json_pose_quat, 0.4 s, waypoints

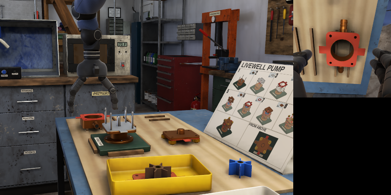R 575 282 90, 1 0 -100, -98 19 -1, 142, tips 0 -83 176, 15 81 178, -15 81 178. Base. Camera 152 -927 331, 47 87 -16, 88 -47 1
{"arm": {"position": [0.575, 0.282, 0.090], "rotation": [0.003, -0.636, 0.772, -0.002], "gripper": 0.142, "thumb": [0.000, -0.083, 0.176], "index": [0.015, 0.081, 0.178], "middle": [-0.015, 0.081, 0.178]}, "base": [0.000, 0.000, 0.000]}

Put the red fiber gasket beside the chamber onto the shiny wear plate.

{"arm": {"position": [0.573, 0.280, 0.052], "rotation": [0.002, -0.636, 0.772, -0.002], "index": [0.015, 0.082, 0.178]}}
